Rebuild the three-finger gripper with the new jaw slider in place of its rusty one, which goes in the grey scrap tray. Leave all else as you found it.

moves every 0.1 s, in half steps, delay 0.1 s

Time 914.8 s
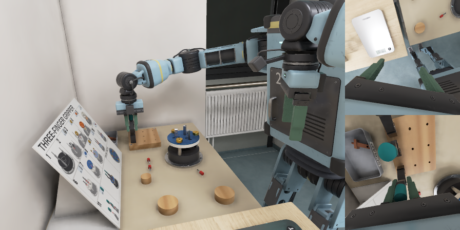C519 R451595475500600500597500522020e518527512 L562550362499600500530500595094e597512296

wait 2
R500496500
R500490500
R500486500
R500482500
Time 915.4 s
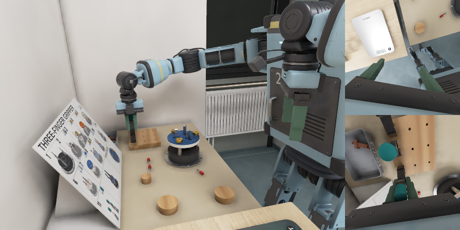C519 R451594475500600500597500522019e518527512 L562550362500600500530500595094e597512296

R502476498500502500500
R510464494500510500500
R521456488500520500500e503472521
R540452476500542500500
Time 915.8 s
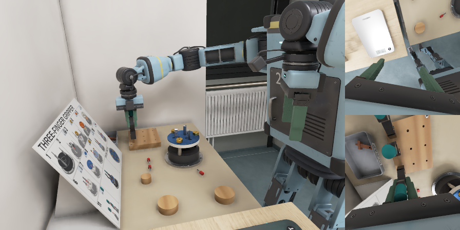C519 R453588474500600500599500517019e518523515 L562550362500600500530500595094e597512296

R559452464500562500500
R573452457500574498500
R576452456500578498500
R576450456500580498500
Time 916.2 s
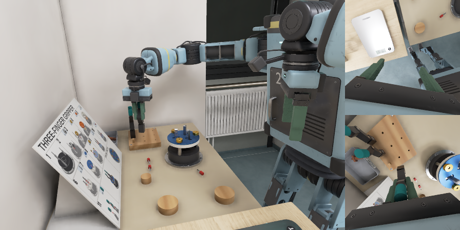C519 R466577467500600500596500471019e520518522 L562550362500600500530500595094e597512296

R578450456500580498500
R576452456500578498500
R573454457500576498500e500476500
R567458460500570498500e499476496
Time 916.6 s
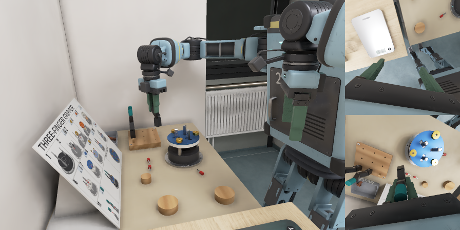C519 R482567457501600500563500423019e521513524 L562550362500600500530500595094e597512296

R557468466500560498500e497482493
R546488471500548500500
R533512481500534500500
R519522488500520498500
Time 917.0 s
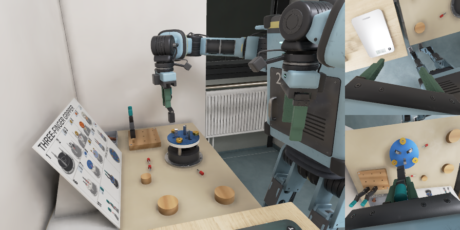C519 R494562451501600500527500404019e521511523 L562551362500600500530500595094e597512296

R507522495
R502516498500502500500
hold
hold
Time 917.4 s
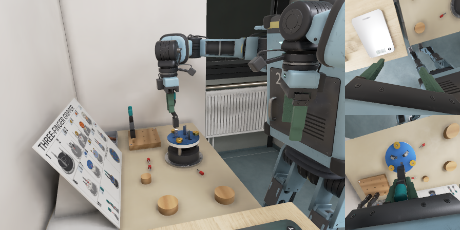C519 R495566450502600500521500402019e520513523 L562550362500600500530500595094e597512296

hold
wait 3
R500500500
R500504498
R500508498500498502500
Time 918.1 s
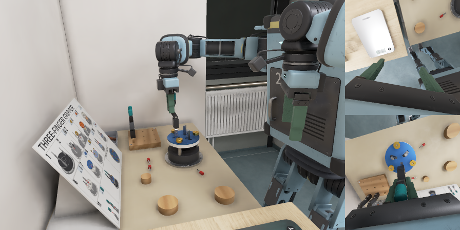C519 R495567450501600500521500402019e520513523 L562550362500600500530500595094e597512296

R500510498
R500510500
R500510500
R500512500
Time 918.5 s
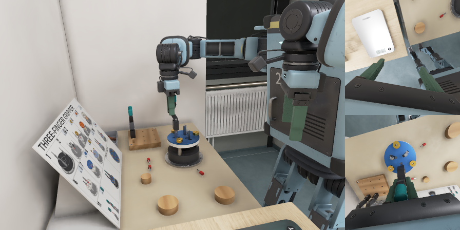C519 R496569449501600500522500402019e521514523 L562550362500600500530500595094e597512296

R500512500
R500512500
R500510500
R500510500
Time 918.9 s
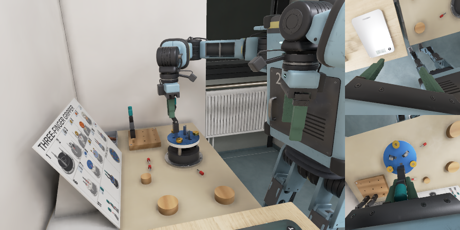C519 R496572449501600500522500402019e520515523 L562550362500600500530500595094e597512296

R500510500
R500512500
R500512500
R500512500
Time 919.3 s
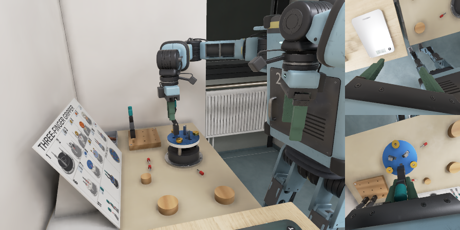C519 R496574449501600500522500402019e520517523 L562550362500600500530500595094e597512296

R500510500
R500508500
hold
hold
